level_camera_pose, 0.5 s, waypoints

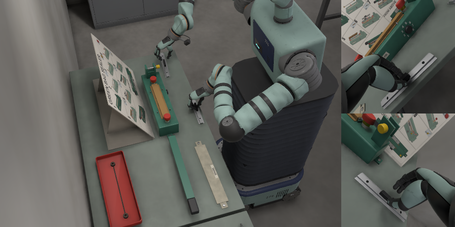R -60 1193 1354, 0 100 0, -98 0 -19, 22, tips 13 22 104, 18 56 105, 3 57 105. L 79 1222 1070, 0 100 0, 98 0 22, 4, tips 13 -32 105, 18 -48 105, 3 -48 104. Base. Camera 1245, -2 76 64, 100 3 0
R485798588500600500402500481022t500500500i500500500m500500500 L520806518500600500598500522004t500500500i500500500m500500500 B500500500

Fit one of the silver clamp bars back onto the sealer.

Ri500501500 L519801517500600500598500522000t500482493i500506499m501509495
